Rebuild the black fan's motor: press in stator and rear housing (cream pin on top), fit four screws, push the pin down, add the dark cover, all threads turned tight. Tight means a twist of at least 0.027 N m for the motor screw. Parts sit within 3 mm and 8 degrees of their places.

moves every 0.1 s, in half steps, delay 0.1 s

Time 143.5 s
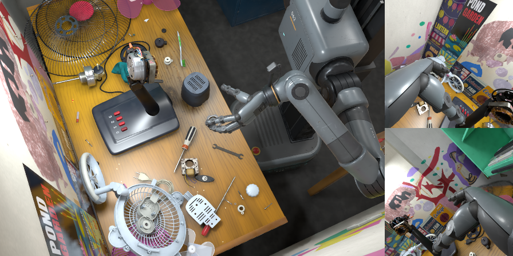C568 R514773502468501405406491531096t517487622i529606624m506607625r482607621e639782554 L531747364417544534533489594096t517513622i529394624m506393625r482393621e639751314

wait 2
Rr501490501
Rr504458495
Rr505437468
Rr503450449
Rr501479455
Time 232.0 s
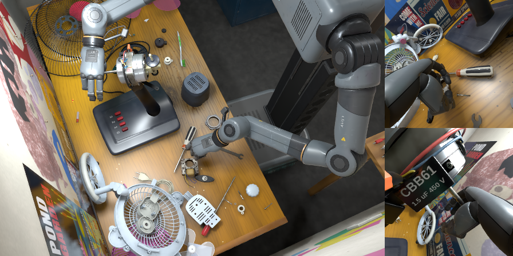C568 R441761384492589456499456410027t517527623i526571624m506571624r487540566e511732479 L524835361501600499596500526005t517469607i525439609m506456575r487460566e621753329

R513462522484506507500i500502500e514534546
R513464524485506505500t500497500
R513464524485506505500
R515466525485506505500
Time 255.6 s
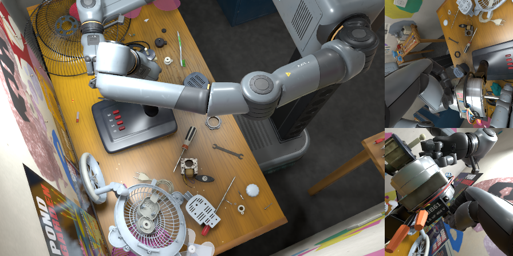C568 R446751386503577437518437424000t516543622i524551625m506548623r486543556e511733476 L475739389483569571420449531000t516461607i524450609m506456566r487458558e547694347

L489500498m500500503r500501503
L492502498t502500500i500501499m500500503
L494502499m500500503r500500502
Lr500500502
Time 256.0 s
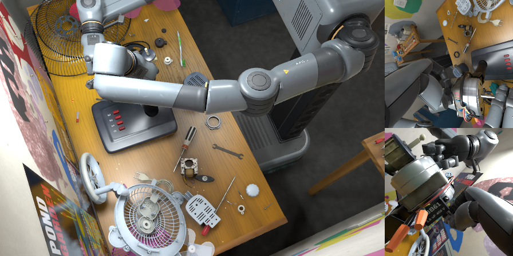C568 R446751386503577436518437424000t516543622i524551625m506548623r486543556e511733476 L473739388483569571420449531000t516461607i524450609m506456569r487459562e546694349

Lm500500502
hold
Lr500500501
Lm500500501
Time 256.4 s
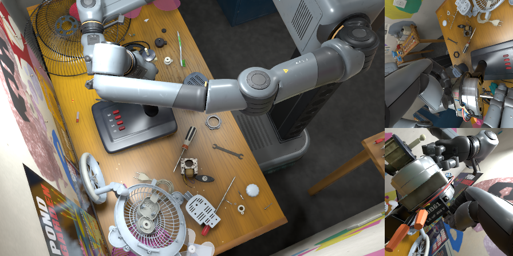C568 R446751386503577436518437424000t516543622i524551625m506548623r486543556e511733476 L473739388483569571420449531000t516461607i524450609m506456571r487459563e546694349

hold
Lt501500500
Li500501500
Lt500501500i500499500m500500499
Lt500502500i500498500
Lt500503500i500497500
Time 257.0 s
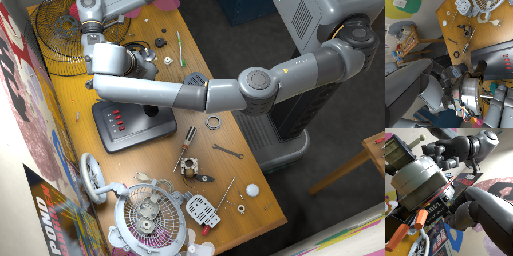C568 R446751386503577436518437424000t516543622i524551625m506548623r486543556e511733476 L473739388483569570420449531000t515461607i524449609m506456572r487459564e546694349

Lt500504500i500497500
Lt501507501i501493500m500500501
Lt502509501i501493500m500500502r500500501
Lt503509501m500500503r500501502
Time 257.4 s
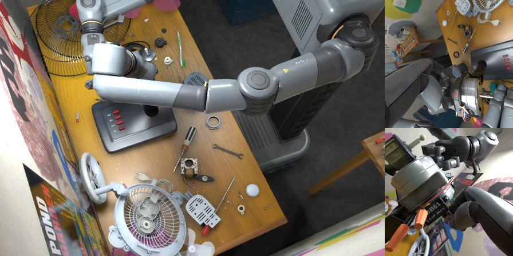C568 R446751386503577436518437424000t516543622i524551625m506548623r486543556e511733476 L473739388483569571420449531000t515465606i525443609m506456572r487459564e546694349

Lt503508501
Lt503506502i500499500
Lt503503501r500500501
L498502499t504501501
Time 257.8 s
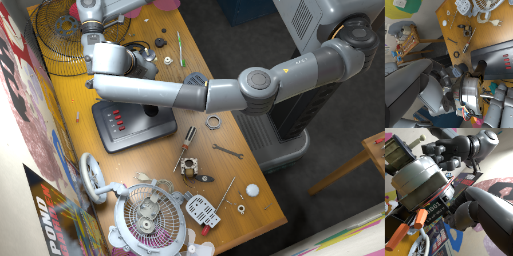C568 R446751386503577436518437424000t516543622i524551625m506548623r486543556e511733476 L473739389483569571420449531009t516473607i525440609m506456574r487460566e546694349

hold
Lt504500501
Lt504500501
L499500495t504500501
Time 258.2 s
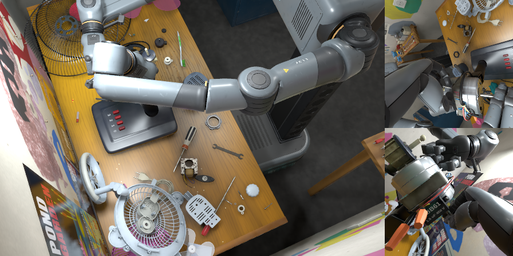C568 R446751386503577436518437424000t516543622i524551625m506548623r486543556e511733476 L473738389483569571420449531008t517472607i525439609m506456574r487460567e546694349

L501496491t504499501
L501494487
L502492485
L513488487499502502500t502499500
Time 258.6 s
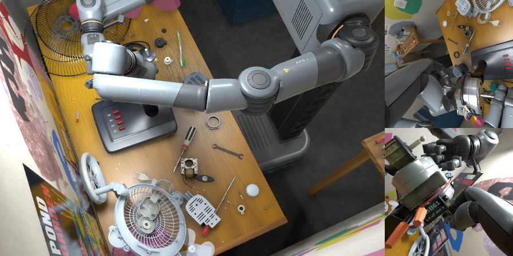C568 R446751387503577436518437424000t516543622i524551625m506548623r486543556e511733476 L473737388484569571420449531008t518472608i525439609m506456574r487460567e547693348

L521488489498504503500t502499500
R501498498 L518492494t499498499
Lt498497499
R501498503
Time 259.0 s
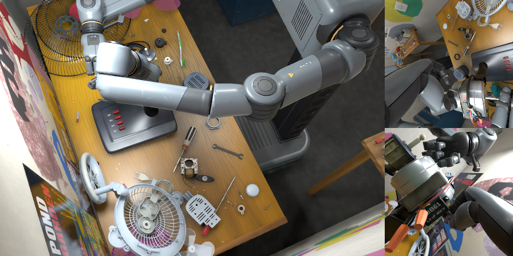C568 R446751386503577437518437424000t516543622i524551625m506548623r486543556e511733476 L476735385483569570421448533006t519470608i525439609m506456574r487460567e549692344

hold
Lt499499500
Lt499501500
L508498502499502502500t500496500i500505500
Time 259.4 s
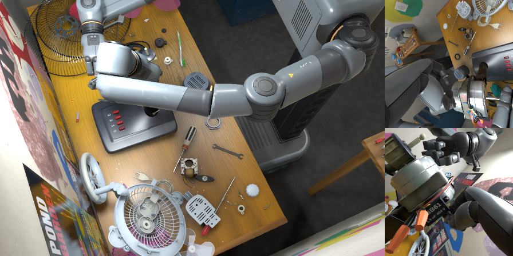C568 R446751386503577436518437424000t516544622i524551625m506548623r486543556e511733476 L476736385484569570421448533004t518468608i525439609m506456574r487460567e549692344

L516498508495504504500t500496500
L515502509495504504500t500496500i500505500
L507506511t500497500i500505500
L500508512t500497500i500505500
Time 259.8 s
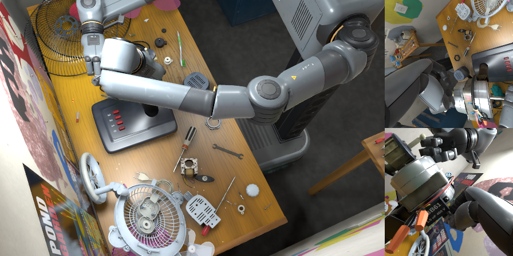C568 R446751386503577437518437424000t516544622i524551625m506548623r486543556e511733476 L478736387484570569423447536000t517465608i525445609m506456574r487460567e551691342

L495508511t500497500
L495510509t500496500i500502500
L494510506t500496500
L496506502t500500499i500501499
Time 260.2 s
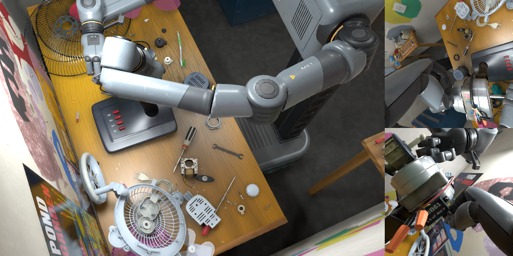C568 R446751386503577436518437424000t516544622i524551625m506548623r486543556e511733476 L477738389484570569423447536000t517461608i524449609m506456574r487460567e550692343

L499502502t501498498i500504498m500500499r500500498
Lm500500497r500500497
Lt500498499i500503499r500500497
Lm500500497r500500497
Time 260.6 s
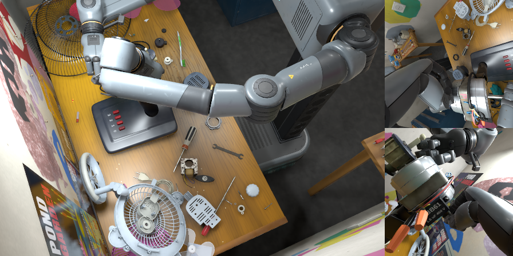C568 R446751386503577437518437424000t516544622i524551625m506548623r486543556e511733476 L477739389484570569423447536000t517461607i524450609m506456572r487460564e549693344

L499500502m500500497r500499498
L497500501
L496500500r500499499
L495500501
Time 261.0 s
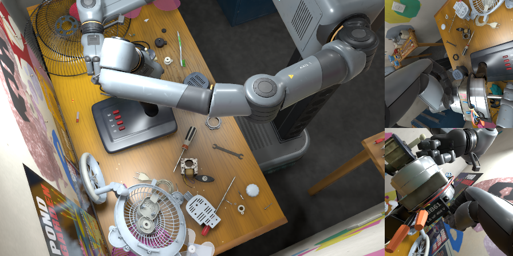C568 R446751386503577437518437424000t516544622i524551625m506548623r486543556e511733476 L476739389484570569423447536000t517461607i524450609m506456569r487459562e549693344

L495500501
L496500500
L496498500
L498496503i500501499
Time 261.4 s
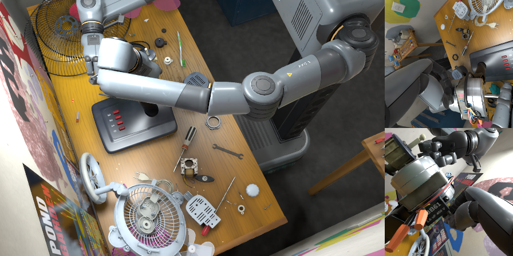C568 R446751386503577437518437424000t516544622i524551625m506548623r486543556e511733476 L475739389484570569423447536000t517461607i524450609m506456569r487459561e548693346

L500496504
L500496504
hold
L500496504
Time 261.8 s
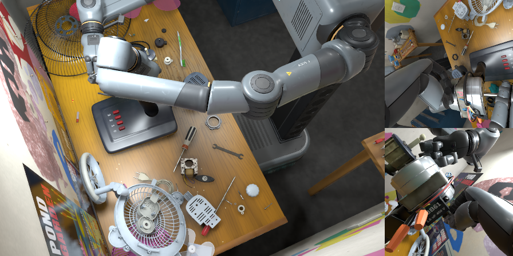C568 R446751386503577437518437424000t516544622i524551625m506548623r486543556e511733476 L475738389484570569423447536000t517461607i524450609m506456569r487459561e548693346

hold
L501496503
L499498502
hold
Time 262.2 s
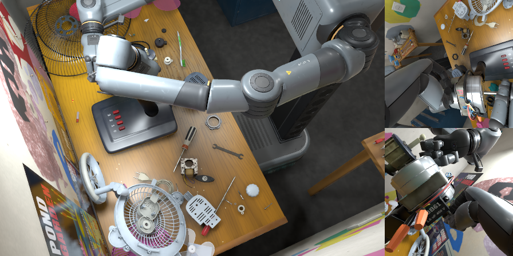C568 R446751386503577436518437424000t516544622i524551625m506548623r486543556e511733476 L474738390484570569423447536000t517461607i524450609m506456569r487459561e548692347

hold
hold
L501500498
L498502496
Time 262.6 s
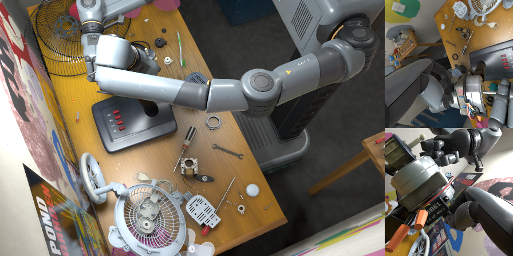C568 R446751386503577436518437424000t516544622i524551625m506548623r486543556e511733476 L474738390484570569423447536000t517461607i524450609m506456569r487459561e547692347

L496504495
L497504498
L498502499
L498500499
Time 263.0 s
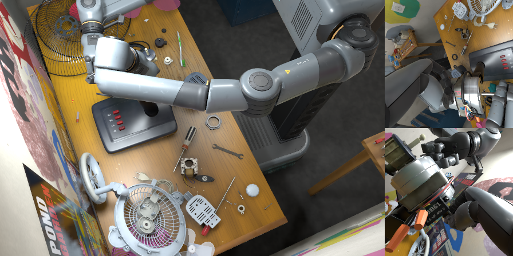C568 R446751386503577436518437424000t516544622i524551625m506548623r486543556e511733476 L473739389484570569423447536000t517461607i524450609m506456569r487459561e547693348

Li500502499
hold
hold
L507490492t501499499i500501499
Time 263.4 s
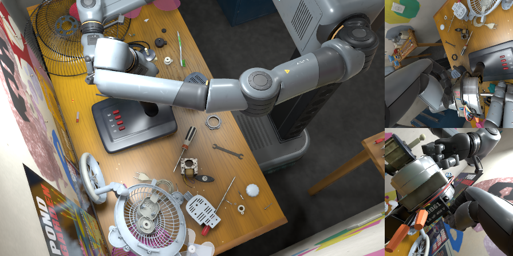C568 R446751386503577436518437424000t516544622i524551625m506548623r486543556e511733476 L473739388484570569423447536000t517461607i524450609m506456569r487459561e547693348

L512480484503500499500t500502500i500496500m500500502r500501502
L512474477508494495500t500506500i501491500m500500505r500501505
L507474476514484488500t500506500i501491500m500500505r500501505
L505482484525470478500
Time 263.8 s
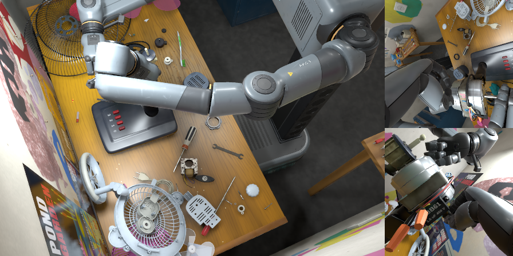C568 R446751386503577436518437424000t516544622i524551625m506548623r486543556e511733476 L475734384483567572419449529000t517466607i525442608m506456573r487460566e549692345

L501492494537458471500
L499498497541452467500m500500501
L499498497544452466500
L501498498544452466500e528548466
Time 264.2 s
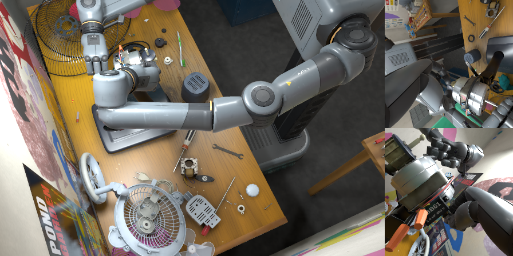C568 R446751386503577436518437424000t516544622i524551625m506548623r486543556e511733476 L474732384471551581406468486003t517468607i525440609m506456575r487460567e551702342

L503500499542452465500
L502500501542452465500
L502500501543450468500
L502502501543450468500
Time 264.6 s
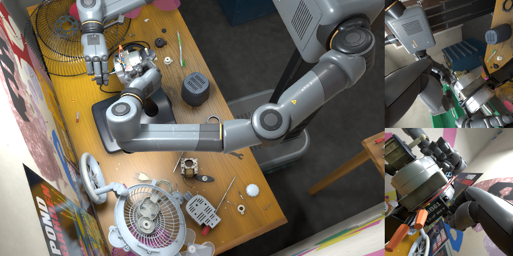C568 R446751386503577436518437424000t516544622i524551625m506548623r486543556e511733476 L474732384452536580415502448003t517468607i525440609m506456575r487460567e560713332

L502502501543452468500
L501504503543452468500
L500504504543452468500
L501504505543452468500
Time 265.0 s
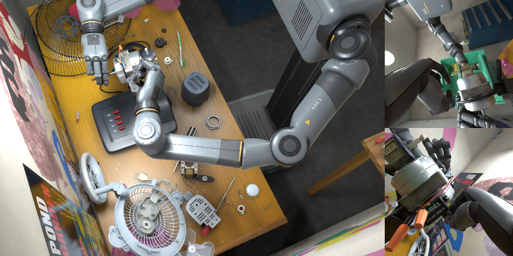C568 R446751386503577436518437424000t516544622i524551625m506548623r486543556e511733476 L473732384433528568444541428003t517468607i525440609m506456575r487460567e575725324

L501504505543452468500
L501506505541450467500
L502506508541450467500
L501508510543452468500
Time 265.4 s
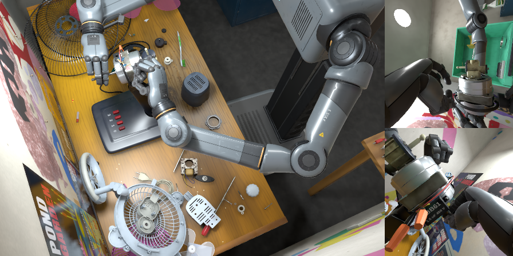C568 R446751386503577436518437424000t516544622i524551625m506548623r486543556e511733476 L472733384418530549486572432003t517468607i525440609m506456575r487460567e590738323

L501508510543452468500
L501508510541450467500
L500508512540452468500
L499508509532460475500
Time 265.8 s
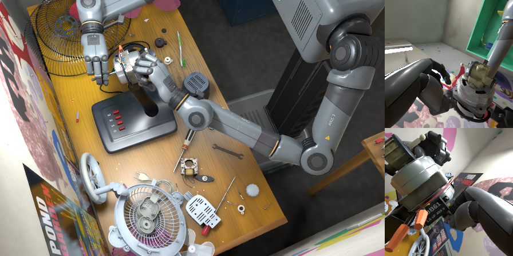C568 R446751386503577436518437424000t516544622i524551625m506548623r486543556e511733476 L472735385413540529526588460003t517468607i525440609m506456575r487460567e601756335

L499506506523470481500
L500502504512484491500
L501500503504494498500
hold
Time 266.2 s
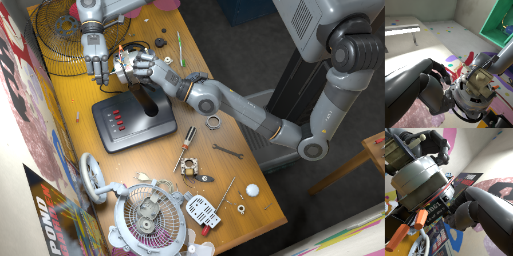C568 R446751386503577436518437424000t516544622i524551625m506548623r486543556e511733476 L472736386413545522539588474003t517468607i525440609m506456575r487460567e602765346

hold
L509482485501506494500t500501500i500499500
L517464468506516487500
L519456458509526482500
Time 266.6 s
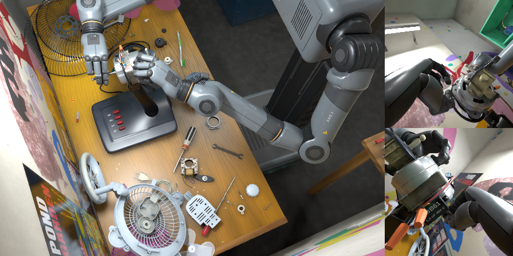C568 R446751386503577436518437424000t516544622i524551625m506548623r486543556e511733476 L474733383417548527542587474004t517468607i525439609m506456575r487460567e603758336

L518458455510532476500
L538474441506526475500
L565496427496516479500
R501498503 L583526429490508482500
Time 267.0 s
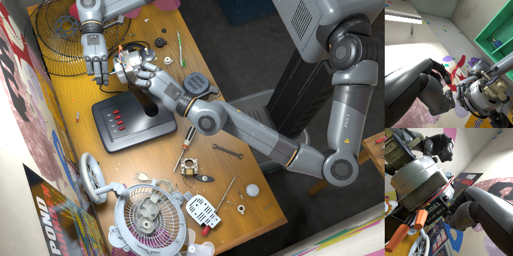C568 R446751386503577436518437424000t516544622i524551625m506548623r486543556e511733476 L482729370432560542551580468004t517468607i525439609m506456575r487460567e609724312

L584548434487502483500
L579564443487498483500
L576572448488498481500e566436503
L577576451488498481500e558436505
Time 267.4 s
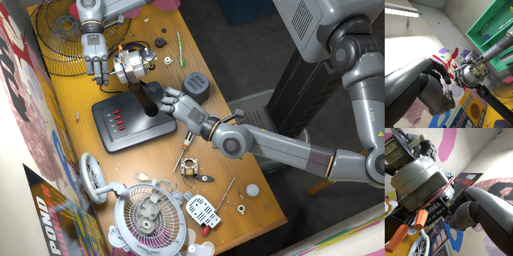C568 R446751386503577436518437424000t516544622i524551625m506548623r486543556e511732476 L500741357441572537561570462005t517468607i525439609m506456575r487460567e626708310

L577578451487496483500
L576580452488494481500
L573580453488494481500
L574582456488496481500
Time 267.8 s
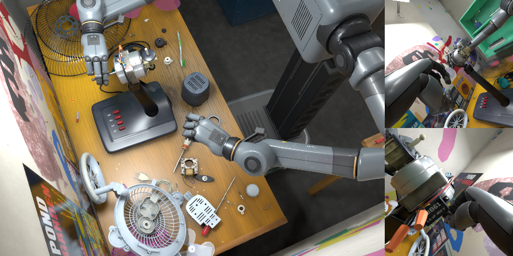C568 R446751386503577436518437424000t516544622i524551625m506548623r486543556e511733476 L516758346450582528571558459005t517468607i525439609m506456575r487460567e636698313

L573582458488496481500
L573582458490494482500
L573582458491494480500
L573582458491494480500
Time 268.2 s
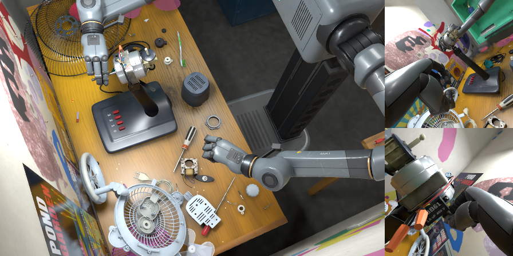C568 R446751386503577436518437424000t516544622i524551625m506548623r486543556e511733476 L532776336460590520579544458005t517468607i525439609m506456575r487460567e641692315

L570582458491494480500
L572582459491494480500
L574580459491494480500
L576580460491496480500
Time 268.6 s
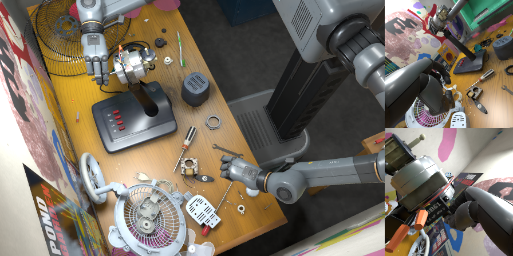C568 R446751386503577436518437424000t516544622i524551625m506548623r486543556e511733476 L548794326473595512586530459005t517468607i525439609m506456575r487460567e643693315

L575580461491496480500
L573580460493496481500
L576580460493496481500
L578578461493496481500
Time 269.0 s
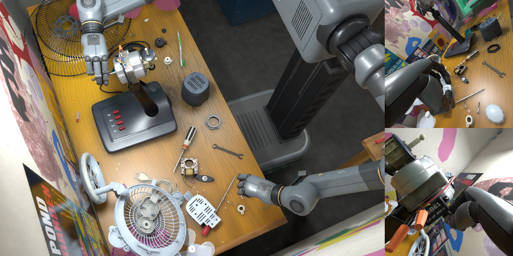C568 R446751386503577436518437424000t516544622i524551625m506548623r486543556e511733476 L565811317486599506590515460005t517468607i525439609m506456575r487460567e645698315

L579576462494496480500
L575572466493498481500
L565566469493498484500
L545560480496500491500
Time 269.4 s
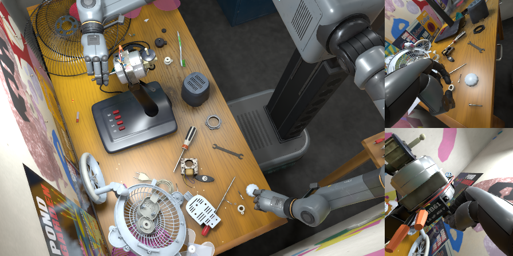C568 R446751386503577436518437424000t516544622i524551625m506548623r486543556e511733476 L582827309499600501592501462005t517468607i525439609m506456575r487460567e646705316

L519556493
L503538499499500497500
hold
hold
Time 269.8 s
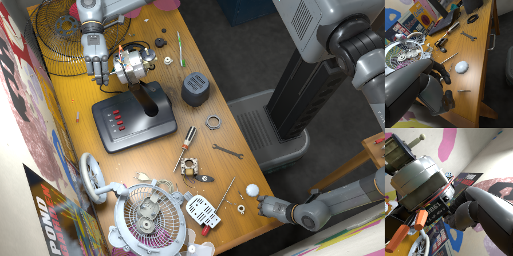C568 R446751386503577436518437424000t516544622i524551625m506548623r486543556e511733476 L584835308501600500592499461005t517468607i525439609m506456575r487460567e645712316

L499498502
hold
L501510503
L501524505500502500500
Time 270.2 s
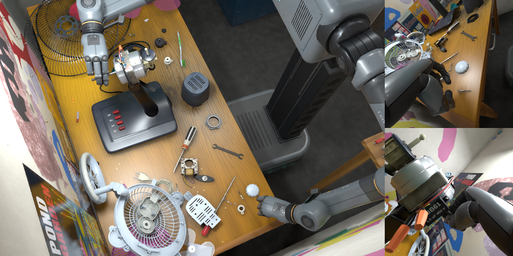C568 R446751386503577436518437424000t516544622i524551625m506548623r486543556e511733476 L584836308501600500592499461005t517468607i525439609m506456575r487460567e645713316

L502534508
L501534510500504500500
L500524507
hold
